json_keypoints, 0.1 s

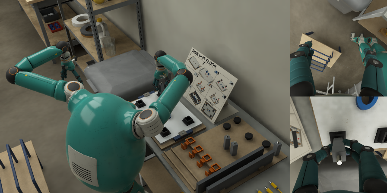R 527 7 952, -3 2 -100, -87 50 4, 20, tips 0 -19 145, 12 18 147, -12 18 146. L 221 454 1076, 0 0 -100, 0 -100 0, 126, tips 0 75 145, 12 -74 147, -12 -74 147. Base. Camera -747 -826 2158, 61 47 -64, 54 -84 -9
{"right": {"points": [530.9, 5.0, 1071.6, 544.2, -2.9, 950.9, 509.6, 16.9, 952.4], "thumb": [0.0, -18.9, 145.1], "index": [11.5, 17.8, 146.6], "middle": [-11.5, 18.4, 146.1]}, "left": {"points": [221.1, 454.0, 1195.5, 221.0, 380.8, 1075.6, 221.0, 526.9, 1075.5], "thumb": [0.0, 75.1, 145.4], "index": [11.5, -74.1, 146.5], "middle": [-11.5, -74.1, 146.5]}, "base": [0.0, 0.0, 0.000]}

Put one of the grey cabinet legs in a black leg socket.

{"right": {"points": [530.9, 4.9, 1066.9, 537.9, 0.8, 946.6, 516.0, 13.3, 947.5], "thumb": [0.0, 3.3, 135.3], "index": [11.5, -0.7, 139.0], "middle": [-11.5, -0.2, 138.4]}, "left": {"points": [221.1, 454.0, 1195.6, 221.0, 380.9, 1075.6, 221.1, 527.0, 1075.6]}, "base": [-0.1, 0.1, 0.000]}
